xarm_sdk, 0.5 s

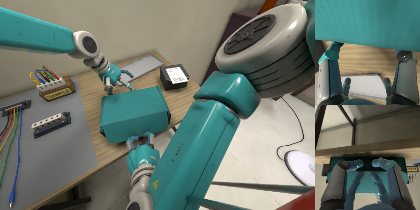R 267 -5 45, 78 -2 -63, 46 70 55, 28, tips 0 -21 123, 22 0 123, 0 20 123, -22 0 123. L 533 22 53, 7 -33 -94, -67 68 -29, 126, tips 0 70 123, 70 0 123, 0 -69 123, -70 0 123. Base. Head -17 53. Camera 146 -22 397, 57 -18 -80, -30 -95 0
right.set_servo_cartesian([267.1, -5.2, 45.5, 139.1, 33.7, 120.9])
right.set_gripper_position(188)
right.move_thumb(0.0, -21.4, 123.1)
right.move_index(21.7, 0.0, 123.0)
right.move_middle(0.0, 19.8, 122.6)
right.move_ring(-21.6, 0.0, 122.8)
left.set_servo_cartesian([533.0, 22.5, 53.4, -162.6, -10.0, -138.4])
left.set_gripper_position(850)
left.move_thumb(0.0, 70.1, 122.9)
left.move_index(69.6, 0.0, 123.3)
left.move_middle(0.0, -69.4, 123.1)
left.move_ring(-69.7, 0.0, 123.1)
base.move(0.0, 0.0, 0.0)
head.move(-17.3, 53.2)

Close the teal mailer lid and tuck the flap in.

right.set_servo_cartesian([266.8, -5.1, 69.8, 142.9, 31.4, 123.0])
right.set_gripper_position(201)
right.move_thumb(0.0, -22.0, 122.5)
right.move_index(22.5, 0.0, 123.2)
right.move_middle(0.0, 21.9, 123.6)
right.move_ring(-21.5, 0.0, 123.0)
left.set_servo_cartesian([530.3, 21.3, 52.9, -162.6, -10.1, -139.0])
left.move_thumb(0.0, 70.0, 122.9)
left.move_index(71.3, 0.0, 122.5)
left.move_middle(0.0, -69.9, 123.3)
left.move_ring(-70.0, 0.0, 123.4)
